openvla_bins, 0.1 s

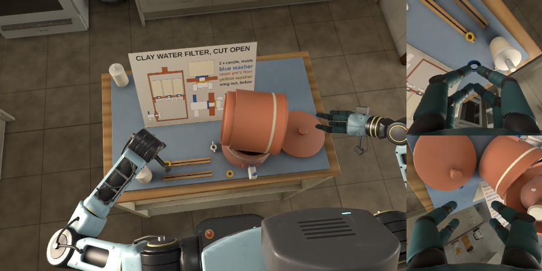R 399 -51 981, -61 -18 77, -79 15 -59, 58, tips 19 -37 131, 19 37 131, -19 37 132, -19 -37 131. L -175 50 999, -13 11 99, -72 67 -16, 7, tips 18 11 130, 19 -12 130, -19 -6 130, -19 5 130. Base. Camera 1941, 0 -32 -95

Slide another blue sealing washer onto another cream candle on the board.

128 128 128 128 128 128 132 128 128 128 128 128 128 128 128 128 128 128 128 120 134 122 129 121 121 0 128 128 128 128 128 128 128 128 128 128 128 128 128 128 128
